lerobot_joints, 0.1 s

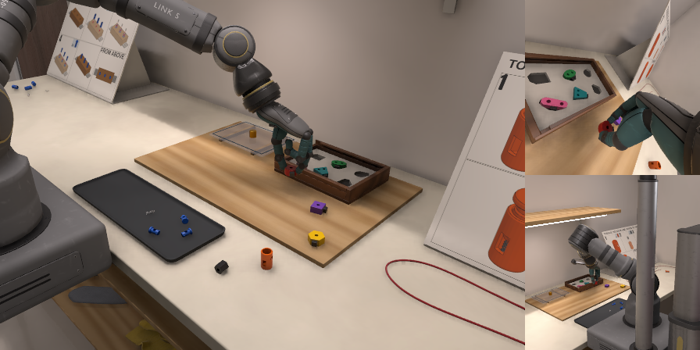R joints -45 52 -71 108 29 33 44, 485 -166 820, -1 1 -100, 28 -96 -1, 8, tips 12 25 104, 13 54 105, 5 37 54. Torso joints 456. Base. Camera -45 -607 1165, 64 61 -47, 70 -72 1
{"j1.pos": -44.7, "j2.pos": 52.1, "j3.pos": -70.6, "j4.pos": 108.4, "j5.pos": 28.6, "j6.pos": 33.1, "j7.pos": 43.6, "grip.pos": 10, "thumb_x.pos": 12.5, "thumb_y.pos": 24.7, "thumb_z.pos": 104.0, "index_x.pos": 12.8, "index_y.pos": 53.7, "index_z.pos": 105.1, "middle_x.pos": 5.4, "middle_y.pos": 36.5, "middle_z.pos": 53.9, "t1.pos": 456.0, "forward.pos": 0.0, "left.pos": 0.0, "turn_left.pos": 0.0}

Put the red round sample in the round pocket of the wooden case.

{"j1.pos": -30.0, "j2.pos": 40.9, "j3.pos": -56.8, "j4.pos": 106.3, "j5.pos": 27.1, "j6.pos": 21.8, "j7.pos": 20.3, "grip.pos": 0, "thumb_x.pos": 13.7, "thumb_y.pos": 37.3, "thumb_z.pos": 100.2, "index_x.pos": 14.8, "index_y.pos": 40.8, "index_z.pos": 101.1, "middle_x.pos": 5.4, "middle_y.pos": 37.5, "middle_z.pos": 53.0, "t1.pos": 456.0, "forward.pos": 0.1, "left.pos": 0.0, "turn_left.pos": 0.0}
